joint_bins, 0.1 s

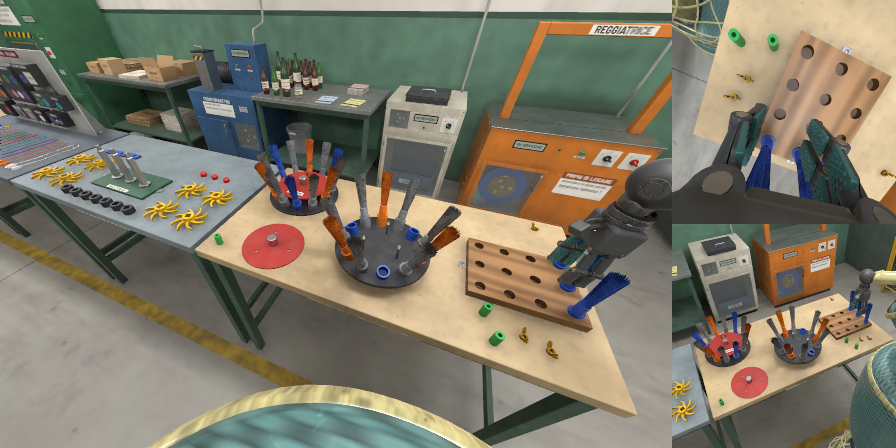R joints 124 71 60 116 103 85 -49, 628 -396 170, 0 6 -100, 100 1 0, 55. Torso joints 622. Base. Camera 130 23 627, 72 21 -66, 28 -96 0

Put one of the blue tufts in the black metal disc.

128 134 125 127 123 128 122 125 128 128 128 128
